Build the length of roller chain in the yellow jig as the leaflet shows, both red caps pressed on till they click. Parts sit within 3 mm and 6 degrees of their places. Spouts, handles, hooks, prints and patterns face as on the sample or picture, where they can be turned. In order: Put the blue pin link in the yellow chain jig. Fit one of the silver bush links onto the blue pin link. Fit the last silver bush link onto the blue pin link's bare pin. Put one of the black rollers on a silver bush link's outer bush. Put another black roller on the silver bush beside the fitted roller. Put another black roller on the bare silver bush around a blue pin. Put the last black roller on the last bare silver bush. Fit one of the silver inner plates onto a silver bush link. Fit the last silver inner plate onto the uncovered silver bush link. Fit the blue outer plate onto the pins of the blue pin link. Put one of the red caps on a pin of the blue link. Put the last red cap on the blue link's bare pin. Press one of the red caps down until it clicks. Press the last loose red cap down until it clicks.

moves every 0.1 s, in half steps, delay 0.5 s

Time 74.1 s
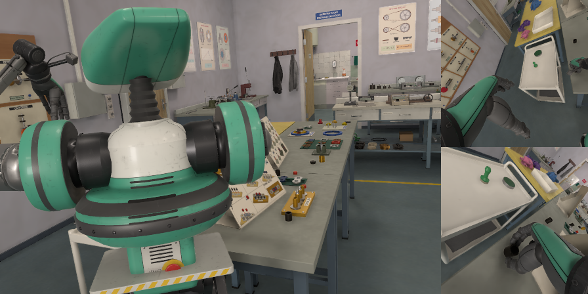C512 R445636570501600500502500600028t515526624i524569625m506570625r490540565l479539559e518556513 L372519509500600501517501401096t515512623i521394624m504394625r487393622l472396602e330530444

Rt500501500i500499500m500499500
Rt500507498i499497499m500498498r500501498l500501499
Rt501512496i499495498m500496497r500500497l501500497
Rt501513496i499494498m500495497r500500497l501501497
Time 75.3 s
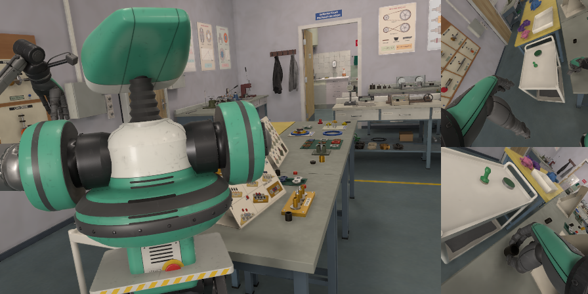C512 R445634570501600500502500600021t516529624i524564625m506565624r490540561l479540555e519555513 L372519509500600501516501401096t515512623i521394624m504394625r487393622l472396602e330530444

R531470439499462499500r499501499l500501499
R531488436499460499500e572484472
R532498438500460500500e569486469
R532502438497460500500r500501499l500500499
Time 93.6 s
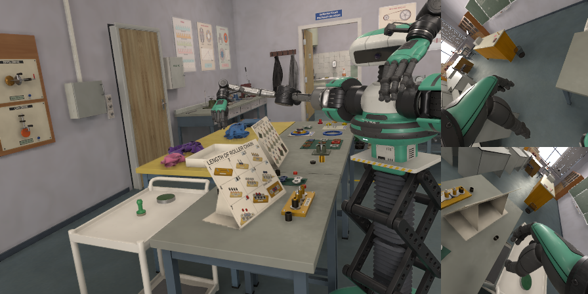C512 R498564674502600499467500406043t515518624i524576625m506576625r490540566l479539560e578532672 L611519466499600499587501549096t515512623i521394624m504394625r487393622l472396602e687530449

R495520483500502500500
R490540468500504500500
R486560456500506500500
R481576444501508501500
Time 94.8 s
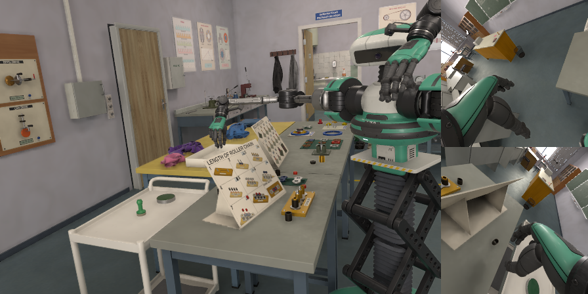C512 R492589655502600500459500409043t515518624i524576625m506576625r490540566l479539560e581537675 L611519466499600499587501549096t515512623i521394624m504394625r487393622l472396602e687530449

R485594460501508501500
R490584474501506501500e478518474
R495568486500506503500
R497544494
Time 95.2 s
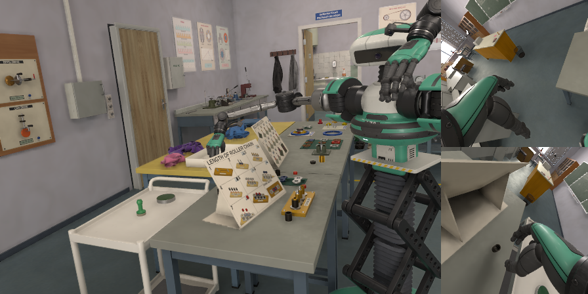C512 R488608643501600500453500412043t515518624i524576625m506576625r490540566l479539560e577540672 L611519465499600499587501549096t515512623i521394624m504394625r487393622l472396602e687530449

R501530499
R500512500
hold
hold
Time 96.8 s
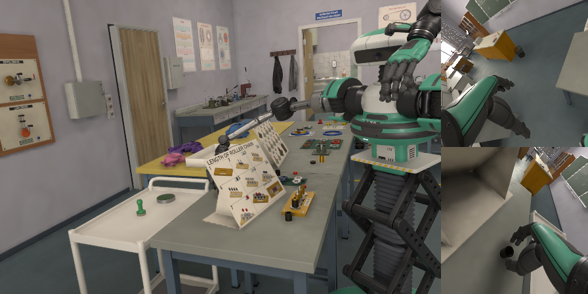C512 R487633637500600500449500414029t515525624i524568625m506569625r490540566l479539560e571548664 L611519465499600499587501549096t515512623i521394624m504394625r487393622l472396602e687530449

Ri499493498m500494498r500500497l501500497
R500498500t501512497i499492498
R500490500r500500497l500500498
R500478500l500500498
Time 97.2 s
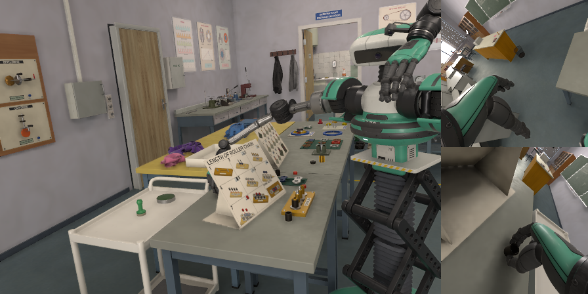C512 R487637637500600500449500414021t515529623i523566625m506565625r490540564l479539558e570550663 L611519465499600499587501549096t515512623i521394624m504394625r487393622l472396602e687530449

R500454500r499501497
R501434499l500501498
R501420501
R501416501
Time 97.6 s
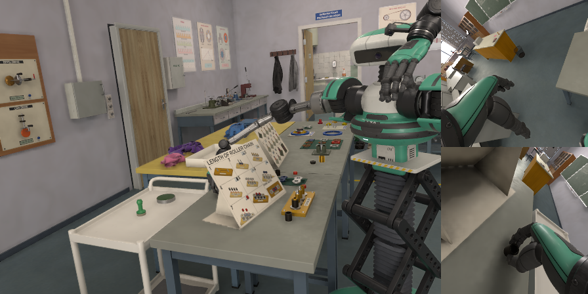C512 R487636637500600500449500414020t515530624i524565625m506564624r491540560l480539554e570550663 L611519465499600499587501549096t515512623i521394624m504394625r487393622l472396602e687530449

R501424501r500501499l500501499
R500440500
R501460499
R500474500i498492498m500495499r500502499l500501500
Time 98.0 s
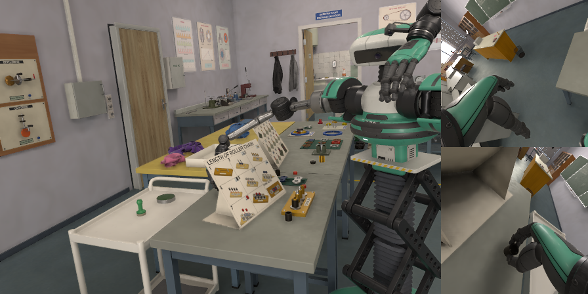C512 R487627637500600500449500414020t515530624i524565625m506564624r490541557l479540552e573545667 L611519465499600499587501549096t515512623i521394624m504394625r487393622l472396602e687530449

R500488500
hold
hold
hold
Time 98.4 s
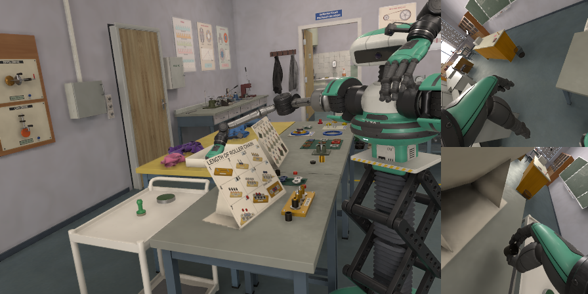C512 R486613637500600500448500414020t515530624i524565625m506564624r490542556l478541551e576541671 L611519465499600499587501549096t515512623i521394624m504394625r487393622l472396602e687530449

hold
R501500499
hold
hold
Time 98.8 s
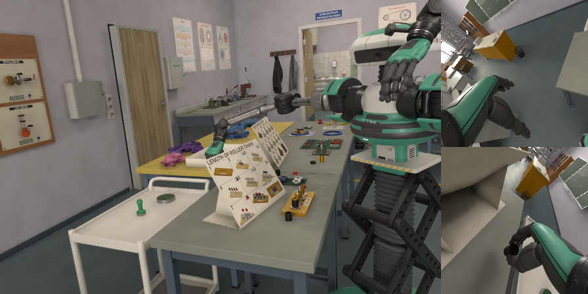C512 R487610637500600500449500414020t515529624i524565625m506564625r490543556l478542551e576541671 L611519465499600499587501549096t515512623i521394624m504394625r487393622l472396602e687530449

hold
B499501497
B496503489
B492507476
B487511462
B483515450
Rt502513497 B479518440
B477520431
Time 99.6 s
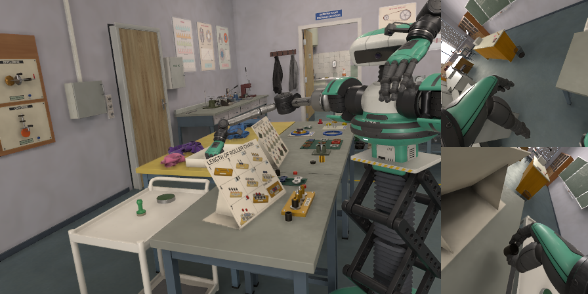C512 R488611639500600500448500415020t515529624i524565625m506564625r490543556l478542551e578541672 L610519466499600500588501548096t515512623i521394624m504394625r487393622l472396602e686530448

B475522424
B474524420
B474525418
B474524418
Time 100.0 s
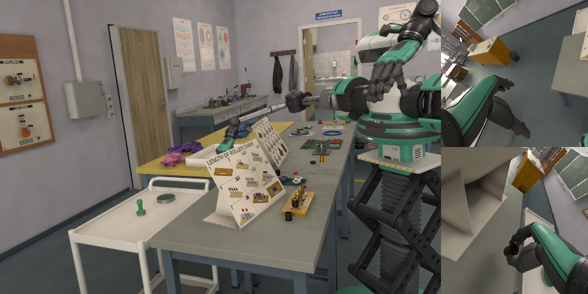C512 R506611659500600500437500422020t515529624i524565625m506564625r490543556l478542551e600541680 L605519472499600500593501536096t515512623i521394624m504394625r487393622l472396602e678530444

B474523420
B475522425
B478520432
B481517442
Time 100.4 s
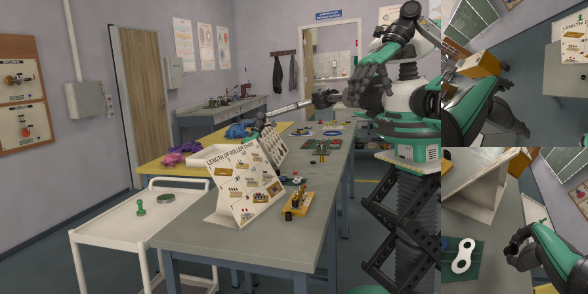C512 R542611687500600500421500438020t516530624i524565625m506564625r490543556l478542551e638541687 L597519483499600500599501515096t515512623i521394624m504394625r487393622l472396602e663530440

B484514453
B488510465
B493506478
B497502490
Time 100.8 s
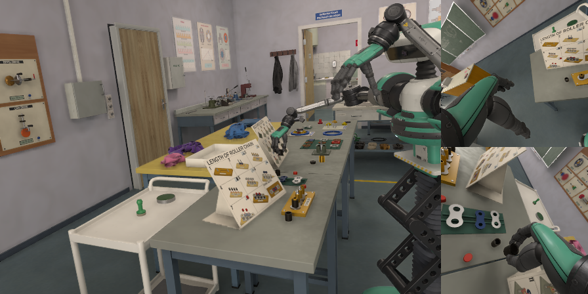C512 R582610707500600500410500456020t516530624i524565625m506564625r490543556l478542551e676541686 L593519495499600500600501494096t515512623i521394624m504394625r487393622l472396602e647530439

hold
hold
hold
hold
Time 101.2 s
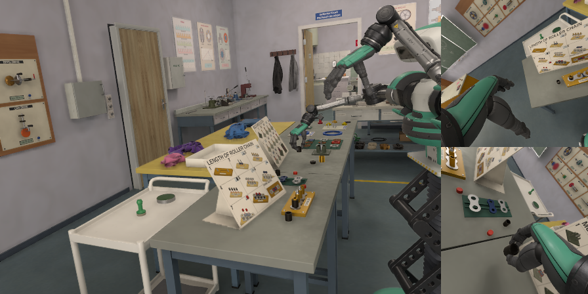C512 R604610712500600500406500466020t516530624i524565625m506564625r490543556l478542551e694541682 L592519501499600500599501483096t515512623i521394624m504394625r487393622l472396602e640530440

R502498496
R498498489
R492498474500502500500
R485496448500506500500
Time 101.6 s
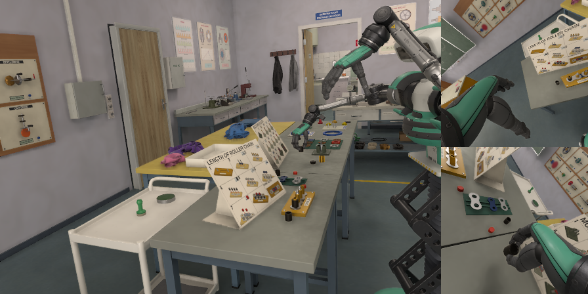C512 R604611713500600500406500466020t516530624i524565625m506564625r490543556l478542551e695541682 L591519502499600500598501483096t515512623i521394624m504394625r487393622l472396602e639530440

R479496424500510500500
R474496404500510500500
R471498396500512500500
R470498391499512501500
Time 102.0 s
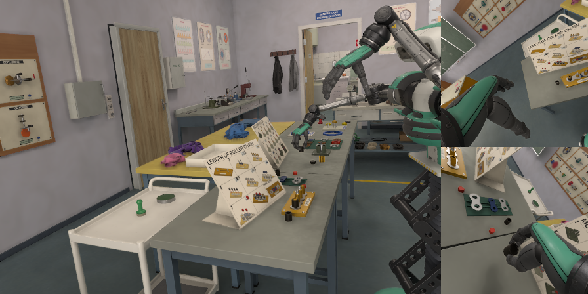C512 R604610711500600500406500467020t516530624i524565625m506564625r490543556l478542551e696541682 L591519502499600500598501483096t515512623i521394624m504394625r487393622l472396602e639530440

R470500391499512501500
R470500391499512501500
R469498390500512500500
R469498390500512500500
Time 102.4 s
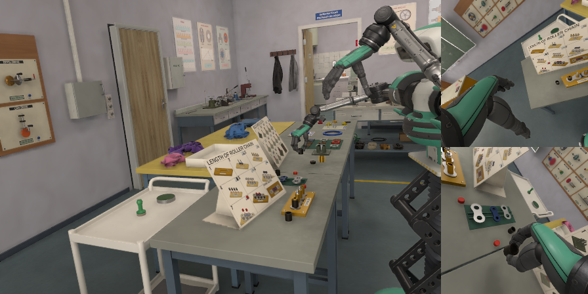C512 R599610693500600501404500474020t516530624i524565625m506564625r490543556l478542551e700540682 L591519502499600500598501483096t515512623i521394624m504394625r487393622l472396602e639530440

R469498390500512500500e460502499
R470500391497512500500e449502495
R469498393499512501500
R470500391500514500500
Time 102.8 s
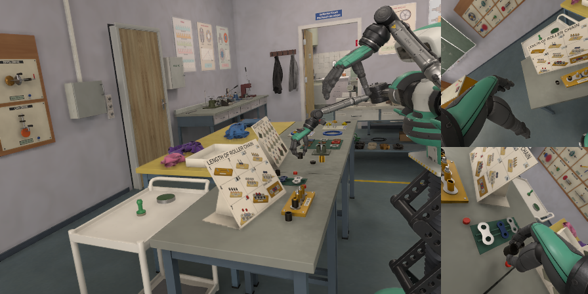C512 R593610671500600500402500482020t516530624i524565625m506564625r490543556l478542551e698540682 L591519502499600500598501483096t515512623i521394624m504394625r487393622l472396602e639530440

R470500391500514500500
R469498390500512500500
R469498390500512500500e415510470
R470500391500512500500e415508464
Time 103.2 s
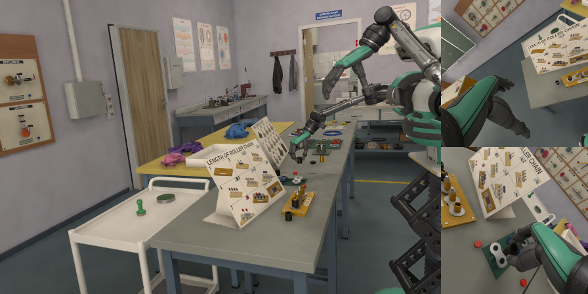C512 R587610649500600500401500489020t516530624i524565625m506564625r490543556l478542551e689541681 L591519502499600500598501483096t515512623i521394624m504394625r487393622l472396602e639530440

R469498393500512500500e414510457
R469498393500512500500e414514449
R470500391500512500500e415516440
R471500393499512501500e419514433
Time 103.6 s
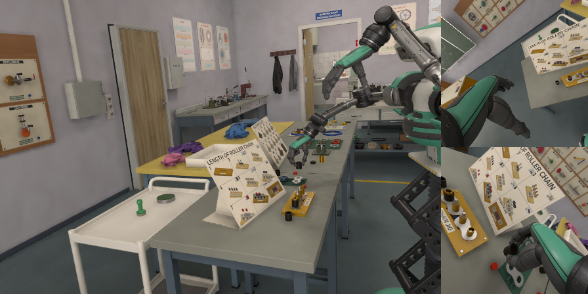C512 R581610626500600500400500498020t516530624i524565625m506564625r490543556l478542551e673544677 L591519502499600500598501483096t515512623i521394624m504394625r487393622l472396602e639530440

R471502396499512501500e423512429
R474504407500510500500
R477506423501508501500
R485512446501506501500
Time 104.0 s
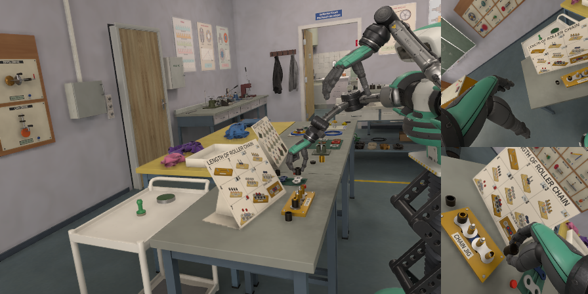C512 R575610605500600501400500507020t516530624i524565625m506564625r490543556l478542551e656546667 L591519502499600500598501483096t515512623i521394624m504394625r487393622l472396602e639530440

R491518467
R496520487500502500500
R500520497
hold
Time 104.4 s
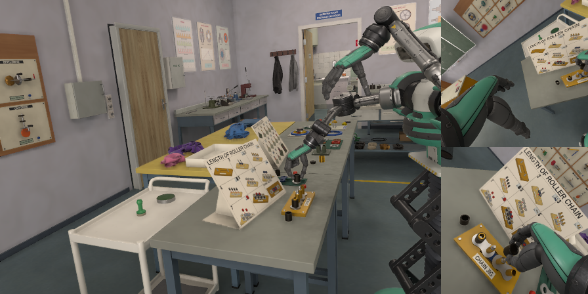C512 R570611585500600501401500514020t516530624i524565625m506564625r490543556l478542551e642549653 L591519501499600500598501483096t515512623i521394624m504394625r487393622l472396602e639530440

hold
hold
hold
R500500500t501512497m500496499
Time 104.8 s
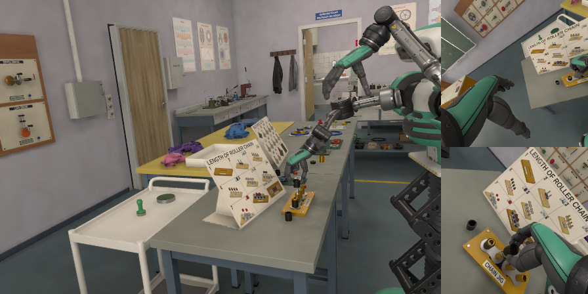C512 R569615581500600501401500516020t516530624i524565625m506564625r490543556l478542551e640551648 L591519502499600500598501483096t515512623i521394624m504394625r487393622l472396602e639530440

hold
hold
hold
R501502501497500500500t501511497
R503506503496500501500
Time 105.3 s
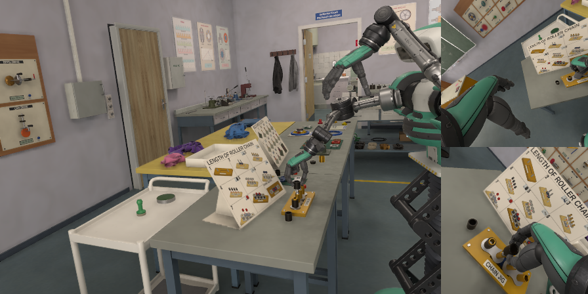C512 R569616581500600501401500516020t516529624i524565625m507564625r490543556l478542551e640552648 L591519502499600500598501483096t515512623i521394624m504394625r487393622l472396602e639530440

R503516503
R501524501497500500500
R500524500
R500518500
R501512499
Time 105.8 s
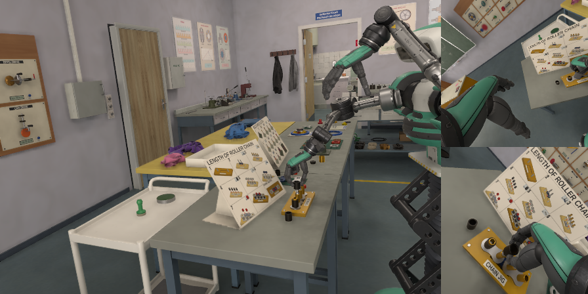C512 R569616581500600500401500516020t516529624i524565625m507564625r490543556l478542551e640552649 L591519502499600500598501483096t515512623i521394624m504394625r487393622l472396602e639530440

R501510499
R500514500e499500496
R500522500e497502494
R500528500
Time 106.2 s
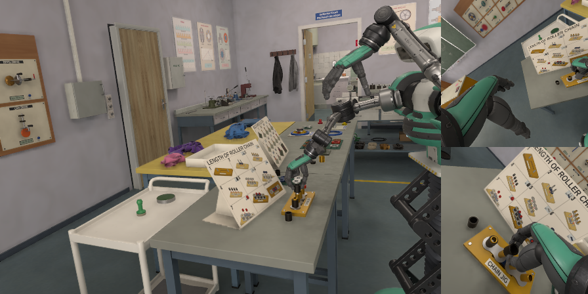C512 R569620581500600498401500516020t516529624i524565625m507564625r490543556l478542551e641554649 L591519502499600500598501483096t515512623i521394624m504394625r487393622l472396602e639530440

R501530501
R500526500
R500522500
R500516500
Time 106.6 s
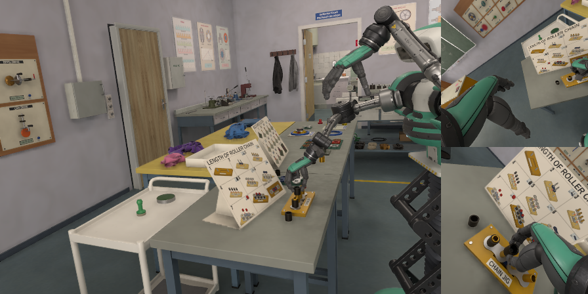C512 R569623581500600498401500516020t516529624i524565625m507564625r490543556l478542551e641555648 L591519502499600500598501483096t515512623i521394624m504394625r487393622l472396602e639530440

R500508500
R500502500
hold
hold
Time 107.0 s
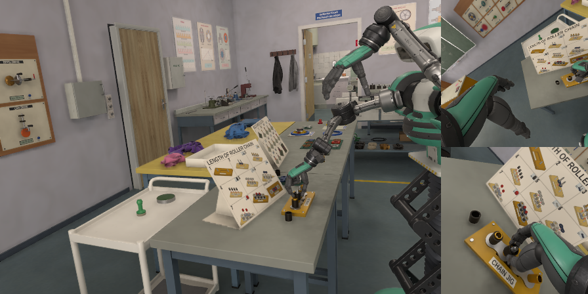C512 R569629581500600498401500516020t516529624i524565625m507564625r490543556l478542551e641558647 L591519502499600500598501483096t515512623i521394624m504394625r487393622l472396602e639530440

hold
hold
hold
R500498503
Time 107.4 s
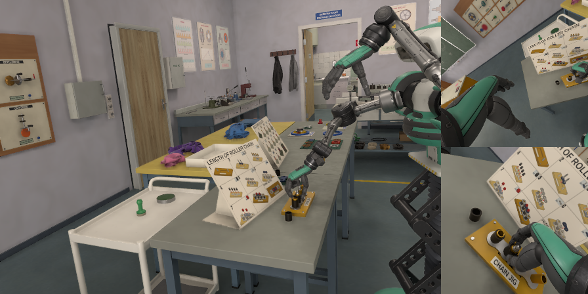C512 R569631581500600498401500516020t516529624i524565625m507564625r490543556l478542551e641558647 L591519502499600500598501483096t515512623i521394624m504394625r487393622l472396602e639530440

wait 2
R500500500
hold
Rt501505499i499496499m500498499
R500498500t500501500i500501500m500500501
Rt500499500m500501500
Rt500499500i500502500m500502500
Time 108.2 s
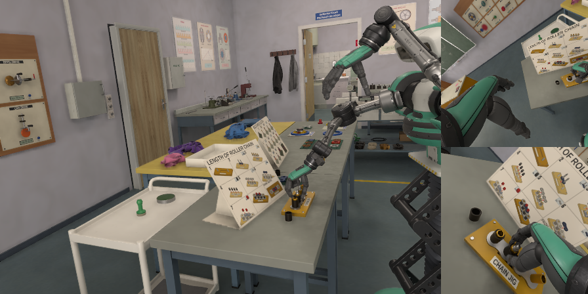C512 R569631582500600498401500516020t516529624i524565625m507564625r490543556l478542551e641558647 L591519502499600500598501483096t515512623i521394624m504394625r487393622l472396602e639530440

R500492500t500498500i500502500m500502500
R501484499t500498500i500503500m500503500
R500466500t500492500i500507500m500508500r500498503l501498502
R501444501t500491500i500507500m500509500r500499503l500499503
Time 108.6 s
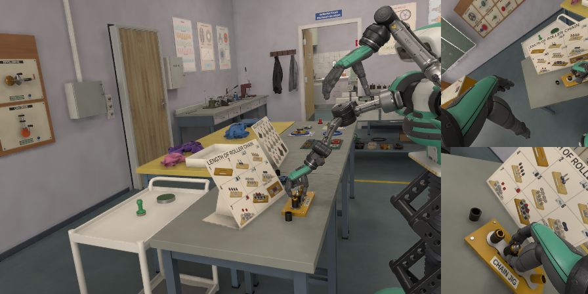C512 R569631582500600498401500516023t516528625i524566626m507565626r490543556l478542551e641558647 L591519502499600500598501483096t515512623i521394624m504394625r487393622l472396602e639530440

R497432494r500498506l501498506e493466504
R490434477501496499500l500500504
R476450454501492499500l500500502
R462468429501490499500r500500502l500500502
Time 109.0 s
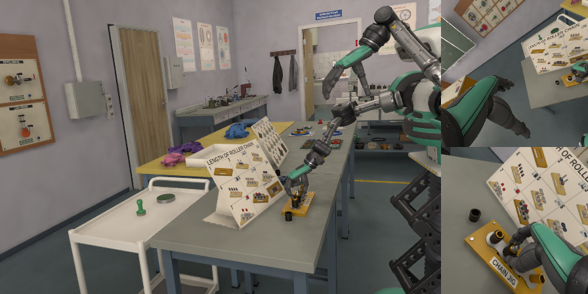C512 R569629581500600498401500516028t515526625i524569626m507568626r490543556l478542551e641557647 L591519502499600500598501483096t515512623i521394624m504394625r487393622l472396602e639530440

R452486410500490500500r500500502
R450500405501490501500r500500502e460502406
R454520412501490501500r500500502l500500501e468504407
R458540425501490501500
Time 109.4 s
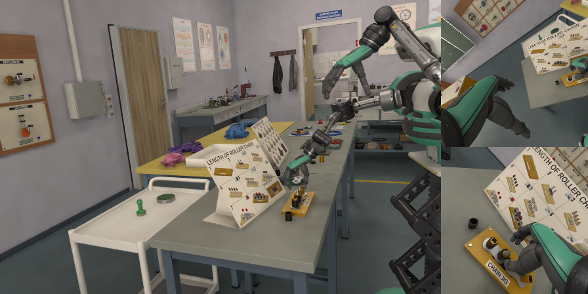C512 R568616579500600499401500514043t515518625i524576626m507576626r490541562l478540557e638551646 L591519502499600500598501483096t515512623i521394624m504394625r487393622l472396602e639530440

R469556446501492501500
R484560471501494501500r500499501
R495552488l501499501
R499538499499498501500
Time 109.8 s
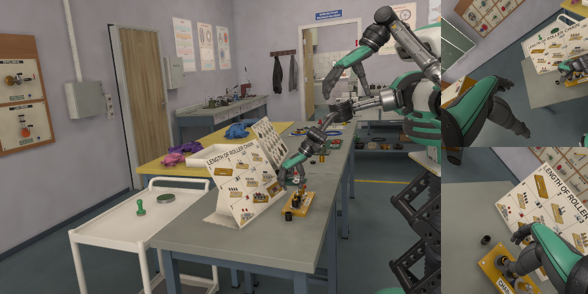C512 R558614561501600499400501508044t515517625i524576626m507576626r490541564l478540558e631552628 L591519502499600500598501483096t515512623i521394624m504394625r487393622l472396602e639530440

R500522500
hold
hold
hold
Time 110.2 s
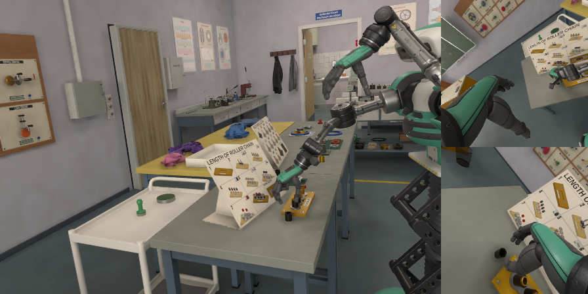C512 R553624552501600501400501502044t515517625i524576626m507576626r490540566l478540559e630557617 L591519501499600500598501483096t515512623i521394624m504394625r487393622l472396602e639530440

hold
hold
R500516500t500506500i500494500m500493500
R501532499t500512500i500488500m500488500
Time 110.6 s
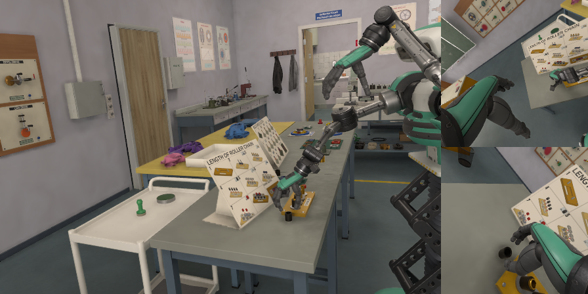C512 R553628551500600500400500502044t515517625i524576626m507576626r490540566l479539560e631559616 L591519502499600500598501483096t515512623i521394624m504394625r487393622l472396602e639530440

R503540500t500509500i500491500m500491500
R500532500t500505499i500497499m500497499r500500499l500500499
R499520501t500510498i499495499m500495498r500500497l500500498
R500508500t501515496i499493498m499493497l501500497
Ri499493498r500500497
Ri499493498m500493497r500500497l501501497
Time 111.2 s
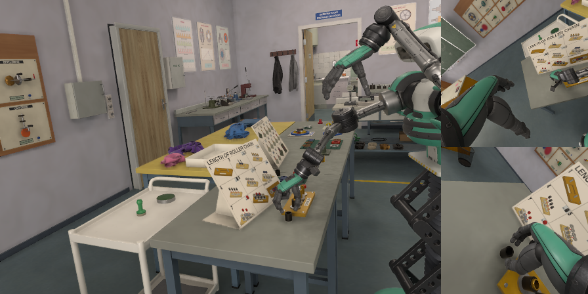C512 R553633551500600500400500502027t515525625i524567626m507568626r490540566l479539560e631561615 L591519502499600500598501483096t515512623i521394624m504394625r487393622l472396602e639530440

Rm500493498r500500497
R500498500r500500497l500500498
R500490500r500500497l500500498
R501476501
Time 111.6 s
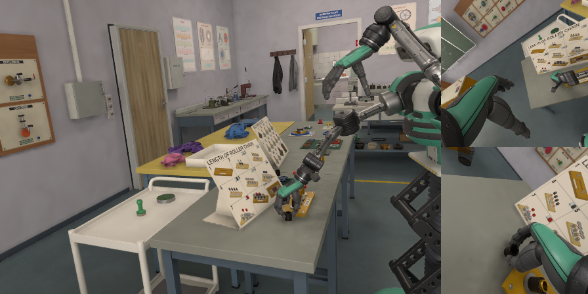C512 R553636551500600500400500502021t515529624i524565625m506565625r490540564l479539557e632562614 L591519502499600500598501483096t515512623i521394624m504394625r487393622l472396602e639530440

R501448501500502500500r500501498l500501498e491472517
R503426506500504500500e491460525
R509410519500504500500e494456541
R520408536500506500500r499501499l500501499e501458559
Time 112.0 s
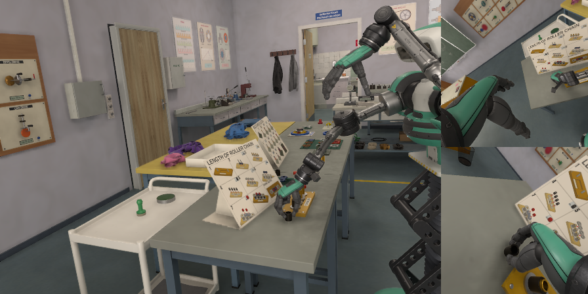C512 R553636551500600500400500502020t516529624i524565625m506565625r490540560l479539554e632562614 L591519502499600500598501483096t515512623i521394624m504394625r487393622l472396602e639530440

R533422559500508500500e510462578
R542444578500508500500e518474587
R546466591500508500500t500512496r500501499l500501499e530482595
R550486595500508497500e538488593
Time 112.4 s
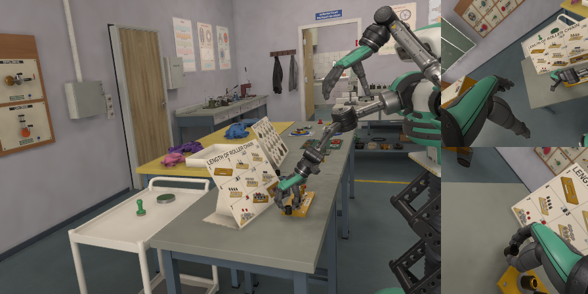C512 R554625552500600500400500503020t516529624i524565625m506565625r491540558l479540552e630556619 L591519502499600500598501483096t515512623i521394624m504394625r487393622l472396602e639530440

R550496595500508497500e545492589
R549502594500508497500t501512497r500502499e551494584
R544504582501506499500
R537510569501506499500
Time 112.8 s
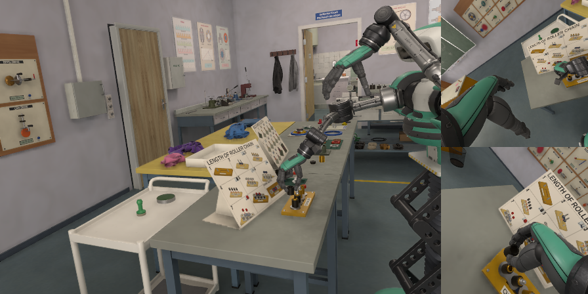C512 R560611564499600500400499508020t516529624i524565625m506565625r490541557l478541551e634550637 L591519502499600500598501483096t515512623i521394624m504394625r487393622l472396602e639530440

R525516545
R515522527
R505524512
R503520503
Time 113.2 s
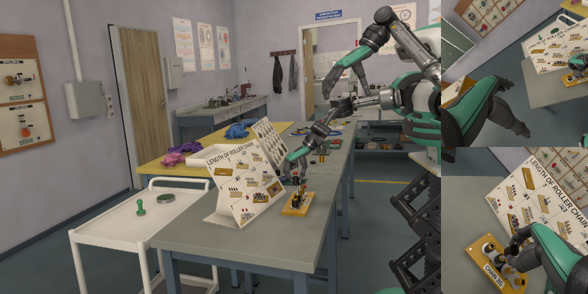C512 R570610583500600500401500514020t515529624i523564625m506565625r490543556l478542551e643548653 L591519502499600500598501483096t515512623i521394624m504394625r487393622l472396602e639530440

R500512500
hold
hold
hold
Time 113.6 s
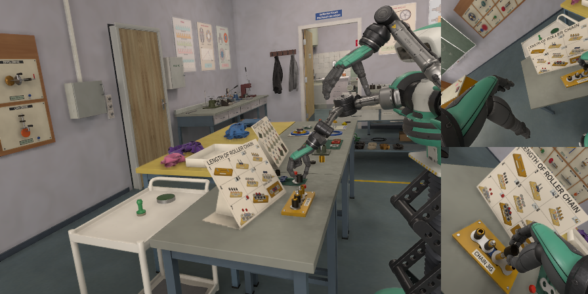C512 R574613592500600500401500516020t515529624i523564625m506565625r490543556l478542551e647550658 L591519502499600500598501483096t515512623i521394624m504394625r487393622l472396602e639530440

hold
R499502499
R499508499
R499518499
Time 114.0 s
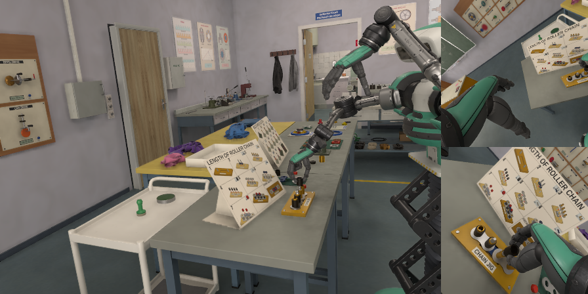C512 R574616592500600500401500516020t515529624i523564625m506565625r490543556l478542551e647551658 L591519502499600500598501483096t515512623i521394624m504394625r487393622l472396602e639530440

R500524500
R500522500
R500514500
R500508500
R500508500e497498497
R500516500e497500497
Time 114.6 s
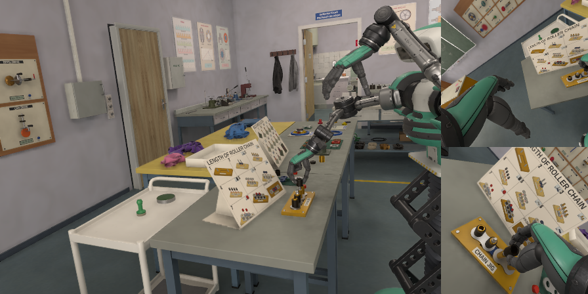C512 R574618592500600500401500516020t515529624i523564625m506565625r490543556l478542551e647552657 L591519502499600500598501483096t515512623i521394624m504394625r487393622l472396602e639530440

R500524500
R501530501
R500528500
R500524500
